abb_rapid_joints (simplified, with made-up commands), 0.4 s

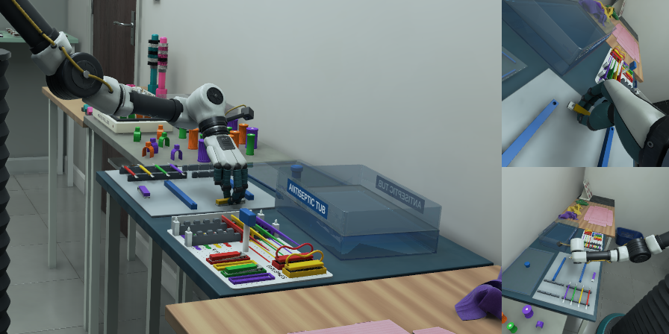R joints 31 15 45 -24 -81 100, 471 -490 19, 1 0 -100, -24 -97 0, 12, tips 15 33 125, 24 61 126, 7 60 126, -10 40 66, -21 39 59. Torso joints 448. Base. Camera -820 -1747 542, 71 66 -24, 69 -72 6
MoveAbsJ [30.8,15.5,45.0,-23.9,-81.1,100.4], v10, fine, tool0;
g_MoveTo 12.0;
Set_thumb [14.7,33.3,125.0];
Set_index [23.9,60.6,125.5];
Set_middle [6.6,60.1,126.1];
Set_ring [-9.8,40.4,65.8];
Set_little [-21.4,38.8,59.3];
Set_torso [447.7];
Set_base [0.0,0.0,0.0];

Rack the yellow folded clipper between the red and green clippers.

MoveAbsJ [30.1,15.9,47.4,-23.4,-83.1,99.2], v30, fine, tool0;
g_MoveTo 0.0;
Set_thumb [15.8,41.9,122.0];
Set_index [22.8,57.9,124.4];
Set_middle [6.6,56.4,124.1];
Set_ring [-9.8,40.4,61.7];
Set_little [-20.5,39.4,56.2];
Set_base [0.0,-0.1,0.0];
